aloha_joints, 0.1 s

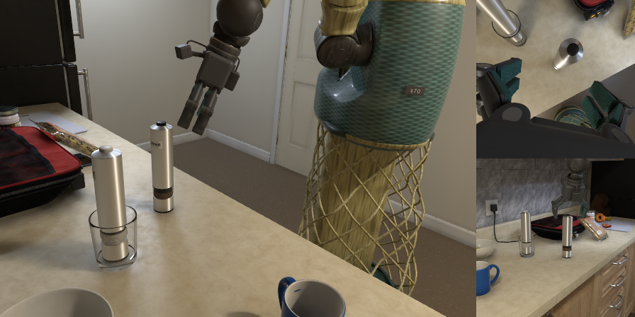R joints 151 5 -36 118 -12 -21 65, 558 -618 218, 3 -38 -93, -100 -5 -2, 112. Torso joints 720. Camera 1273 -526 434, -93 1 -38, -1 100 5
[2.634, 0.085, -0.633, 2.067, -0.202, -0.374, 1.134, 1.00, 0.720]

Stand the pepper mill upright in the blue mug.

[2.651, 0.115, -0.645, 2.054, -0.204, -0.407, 1.116, 1.00, 0.720]
